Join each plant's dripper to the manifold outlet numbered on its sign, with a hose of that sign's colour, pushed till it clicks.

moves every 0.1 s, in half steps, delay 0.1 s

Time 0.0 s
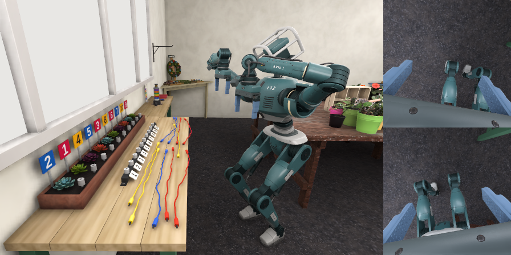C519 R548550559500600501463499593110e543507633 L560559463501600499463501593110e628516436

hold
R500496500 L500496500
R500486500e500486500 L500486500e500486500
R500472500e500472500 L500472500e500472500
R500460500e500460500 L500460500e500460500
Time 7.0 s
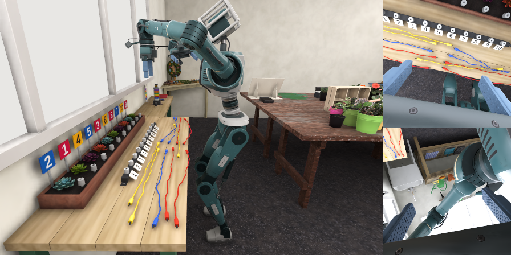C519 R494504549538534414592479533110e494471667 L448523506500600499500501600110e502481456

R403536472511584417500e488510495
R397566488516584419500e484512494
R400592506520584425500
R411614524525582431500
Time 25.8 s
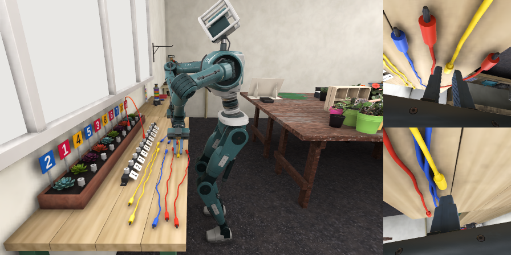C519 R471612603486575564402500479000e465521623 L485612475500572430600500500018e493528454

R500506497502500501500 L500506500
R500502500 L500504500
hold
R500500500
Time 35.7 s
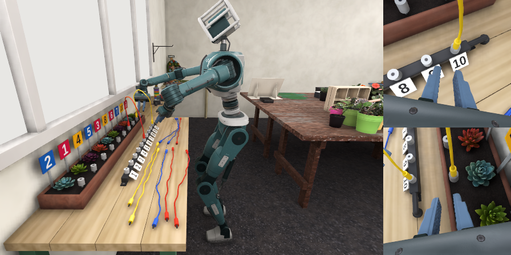C519 R415591601499579439400498498021e480530669 L449600563448580531561510579021e480539473

R547508562531496503500 L538508438470520485500
R548508554531496503500 L533508444469522484500
R548508546531494503500e518464526 L526508451469522487500
R547510540531494503500e516466519 L521508457469520487500
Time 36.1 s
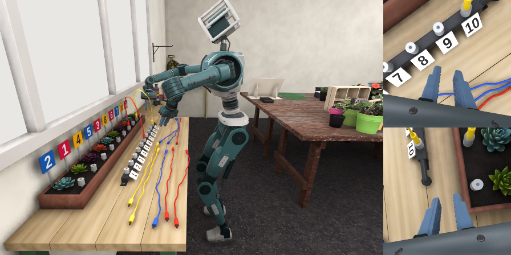C519 R425593614499591458400496494021e486524679 L458601550460590519574519565021e481530467

R547510535533496505500 L518506463469520487500
R548512528533496505500 L512502468469522487500
R548516520533496502500 L511508472469522487500
R546512513533496502500 L503504479469520487500
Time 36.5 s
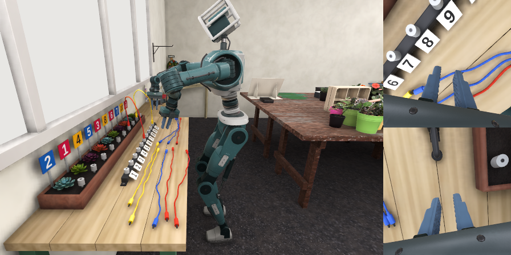C519 R434594621497597477401495490021e489518682 L461602542470595506583524550021e479524469

R546512511531496503500 L500504482469520487500
R547514506531496503500 L497502485469520487500
R547514503534496503500 L496502489469520487500
R548514499534496503500e471492470 L494502492469520487500
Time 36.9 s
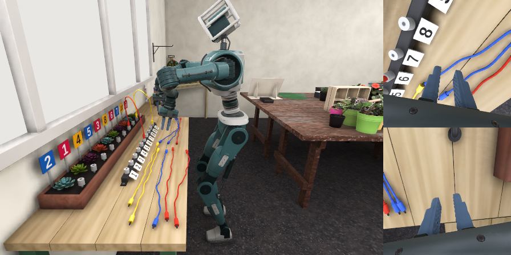C519 R446598624495600503401495486021e488516681 L462604537480597486593524528021e475521476

R549514498531496503500e469494466 L491502492469520487500
R549514498531496503500e467500461 L490502494469522487500e479492553
R551514499533496505500 L491502495469522487500e480492557
R551516502534496503500 L492502493471520488500e484496552
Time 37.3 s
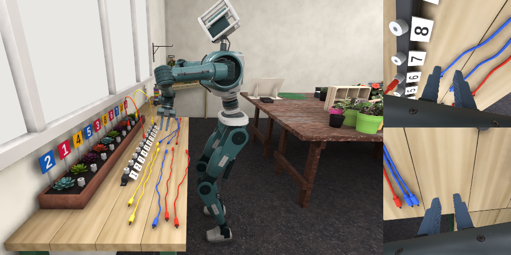C519 R456600623491596526402496482021e482515674 L461604536486593467598518509021e470520486

R553516503534496503500 L495502490471520488500e487500552
R552516507531496503500 L499502486469520487500
R552514513531498503500 L503502481471518488500
R545512515527498502500 L506502481475516489500
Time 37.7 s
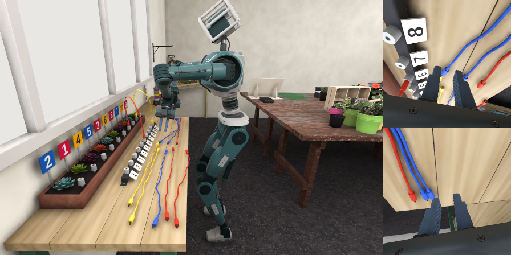C519 R467604624487587548402498478021e475518663 L460605534488585449599509490021e467519497

R534508513520498501500 L506502484481512492500
R521504510513498500500 L505502488488508495500
R509502505
R502500501502500501500 L501500498
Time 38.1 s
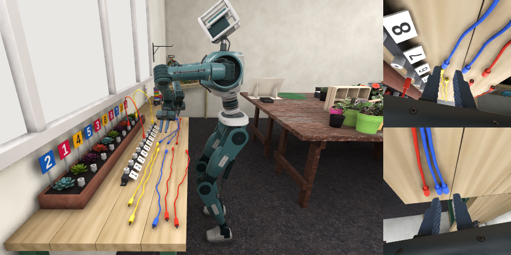C519 R474605627485578561403500476021e472523657 L461605531487578438598500481021e466520502

hold
hold
R495508515493500496500
R491514529483500496500
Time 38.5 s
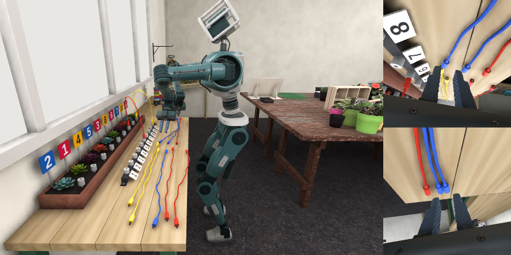C519 R474605627485577561403500476021e472523657 L461605530487578438598500480021e466520502

R484520544474500493500
R481524550470500492500e566496601
R481526550471500494500e571504592
R485528542477500496500e564514570
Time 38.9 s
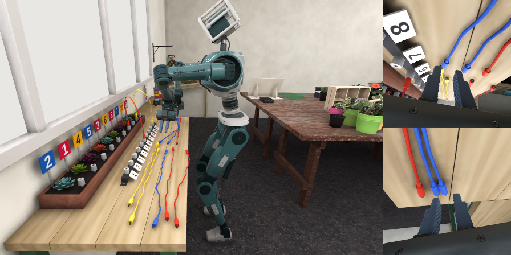C519 R471609635489587548403500476021e481521673 L461605530487578438598500480021e466520502

R489526525487500497500e540518539
R493524508e515520513
R488514495
R479506490
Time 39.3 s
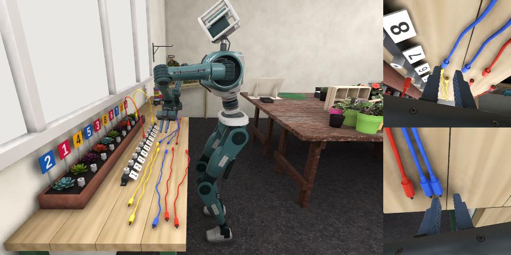C519 R469614641491592538403500476021e490524682 L461605530487578438598500480021e466520502

R475500489
R478496492
R492486493
R505476491503498503500
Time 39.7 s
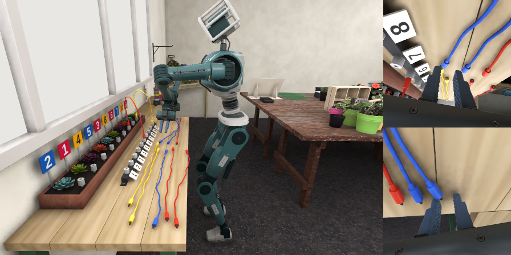C519 R465615639491592538403500476021e487525680 L461605530487578438598500480021e466520502

R515472479512490505500
R520472467520484507500
R522476459526480509500
R524480457528478511500
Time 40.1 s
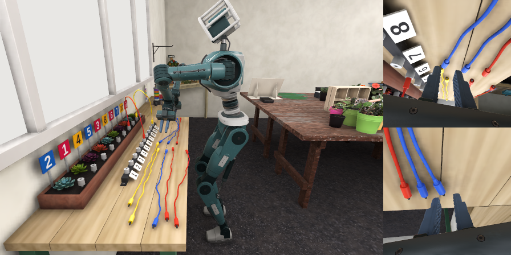C519 R467611636487590542404500472021e484524676 L461605530487578438598500480021e466520502

R521484463525482508500
R515486470519486506500e462498436
R507492485510492503500
hold
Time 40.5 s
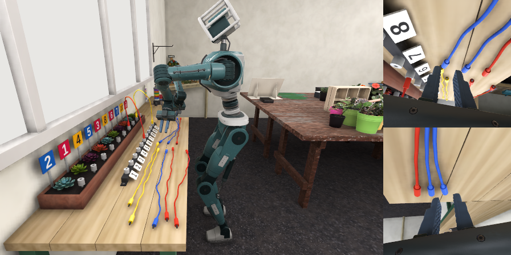C519 R471606627474579556409500458021e474526661 L461605530487578438598500480021e466520502

hold
hold
R499506504503502500496 L498506490497502500500
R498514511506504502500 L495514478494506500500
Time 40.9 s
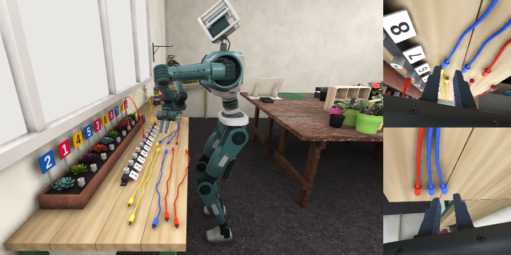C519 R472606627472578557410500457021e473526660 L461605530487578438598500480021e466520502

R495522522510508503500 L490524465492512501500
R492526528512510505500 L488528458490514502500
R492528528510510503500 L488530458492512503500
R496528523507506504500 L492530467493510502500
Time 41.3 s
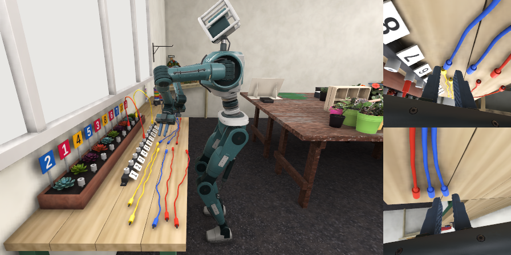C519 R471609630474574562408501460017e473529658 L460609525483575436597500474021e467522500

R498526514506504502500 L495526478496506502500
R499520507 L496520489
R499512504500500500500 L498514496
R499506502
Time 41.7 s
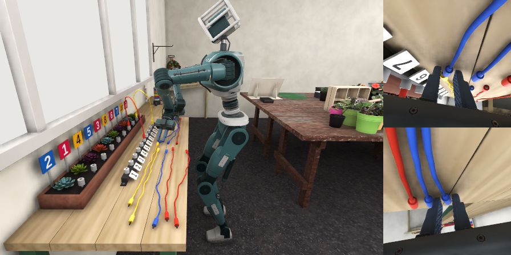C519 R470615634475570567406501465017e474532658 L458615519478572434595500469021e467525499

L500506500
hold
R500506503498500499482 L500506500501500498478
hold
hold
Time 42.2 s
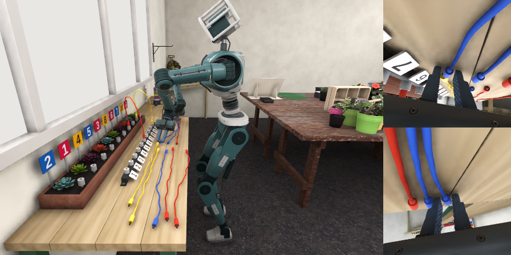C519 R470615634475570567407500464017e474532658 L458615519478571433595500469021e467525499

R499506502
hold
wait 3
R500498500497504503500 L500498503504500501500
R500486497493508508500 L500486503509496502500
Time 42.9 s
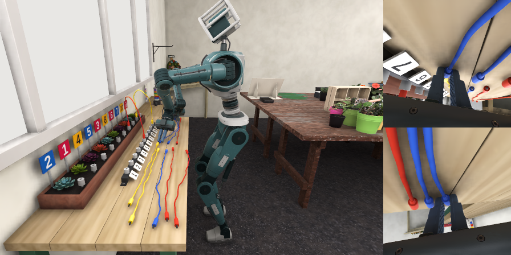C519 R470615634475570567407500464011e474532658 L458615519478571434595500469011e467525499

R502464491488516514500 L499464504514492502500
R503444484484522518500 L497444500519490503500
R505434478482524521500e504470520 L493432496522490505500e511438444
R504428474482524521500e500460516 L488426492525488505500
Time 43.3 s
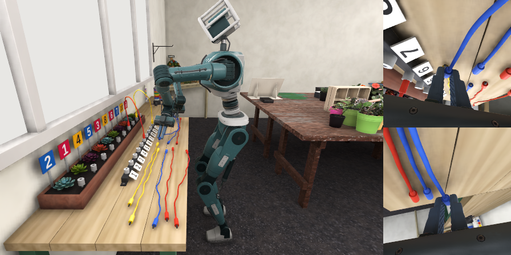C519 R470609632475573564404489475011e475530661 L458608519480577440596505473011e468520493

R502428470482526521500e493450502 L487424491525488505500
R499432465482526521500e486438485 L487428491525488505500
R497438458480526523500e482436474 L487434491525488505500
R495446454480526523500 L485438493525488505500
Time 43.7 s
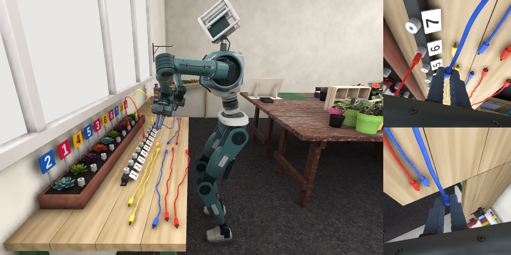C519 R471594626475577558404472495011e474519662 L455593517481586453598513483011e473507479

R490452450480526520500e488448468 L485444493525488505500
R487458447480526520500e487440457 L487448494525488505500
R483464443480526523500e488454456 L487454494525488505500
R483470440480526523500e490466457 L488458495523488504500
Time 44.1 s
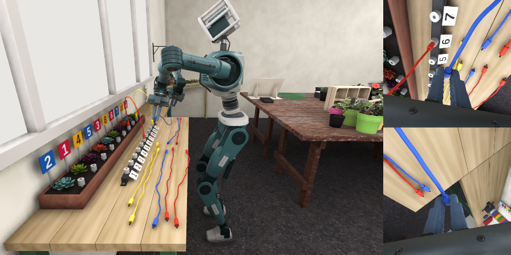C519 R469583616473581552411458518011e471507655 L452580516481592467598519495011e481501467

R480476438480526520500e490468457 L489464498523488504500
R477480435480524520500e491478455 L489470498525486505500
R474484433479524521500 L487474500525486505500
R469488431479526521500 L489478501525488505500
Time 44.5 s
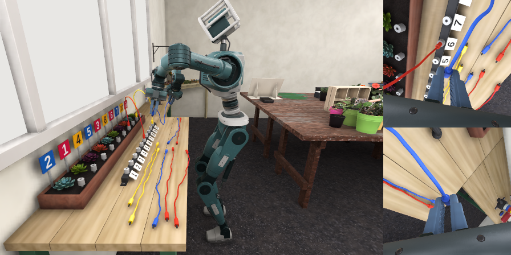C519 R465578604470583547422450538011e469501645 L450573515480596480598521505011e489500458

R466494432480526523500 L489484501525488505500
R466500429480526523500 L490488502525488505500
R465502430480526520500 L490494502523488504500
R462506431480526520500 L490498505523488504500
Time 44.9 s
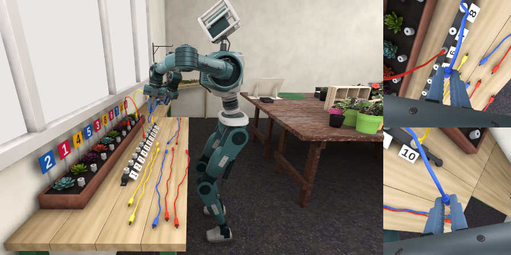C519 R458576588464584540443446561011e467503636 L447568515477597497595523520011e495502452

R458508432479526521500 L490502505523488504500
R457512434480526523500e497516448 L490506505525488505500
R455514435480526523500e500516445 L492512506525486505500
R454516440480526520500 L492516509523486507500
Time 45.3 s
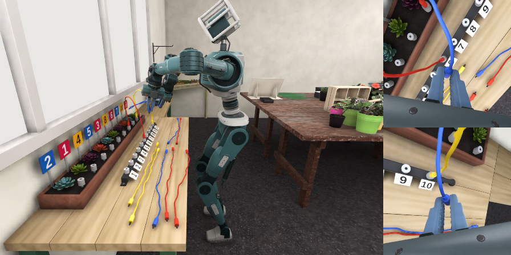C519 R450577575459584536462448577011e466507625 L445568515475596509593522531011e500505448

R450516444480526520500 L492520509522488505500
R449516449480526520500 L491524511523488504500
R448518453480526523500 L491528511523486504500
R446518462480526523500 L492532512522486505500
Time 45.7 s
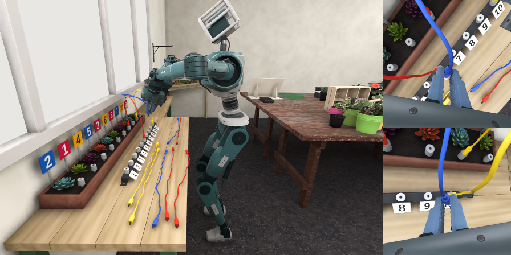C519 R439581561453582533489457590011e466512615 L443573518469592524588518545011e504509445

R445516472482526521500 L492536512522488505500e508518494
R443516480482526521500e507530477 L491540513522488505500e510516495
R443514490482526521500 L490542515522486505500
R443512502482528521500 L491546516522486505500
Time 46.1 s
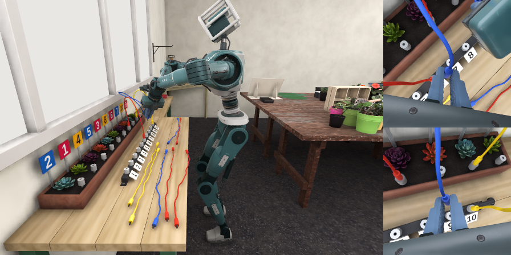C519 R427584555447578533513470594011e468518608 L441580520463586535582513555011e506513444

R443502514482528521500 L490546518522486505500
R446504523482526521500 L490550518522486505500
R452510528482526521500 L487548518522488505500
R462518526483524520500 L487544515520490504500
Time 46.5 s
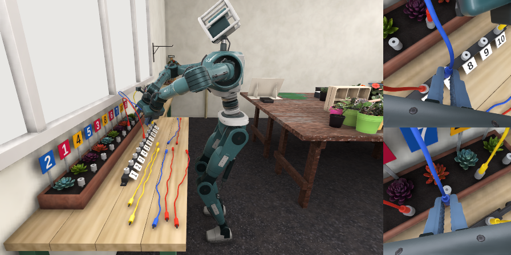C519 R416586557442574534536486592011e468522607 L439590524455578544576507565011e505520444

R477520517487518515500 L491534511516492503500
R487516510491512511500 L493522508511494502500
R495508503496506505500 L498510506
hold
